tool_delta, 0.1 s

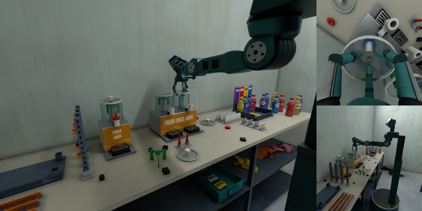R 165 189 1082, -1 100 0, -78 -1 -63, 42, tips 0 -29 152, 25 14 153, -25 15 152. Base. Camera 452, -1 24 97, 100 4 0

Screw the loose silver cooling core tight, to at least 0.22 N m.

R500500497500500476497t500504501i499500500m500501501 B500500500
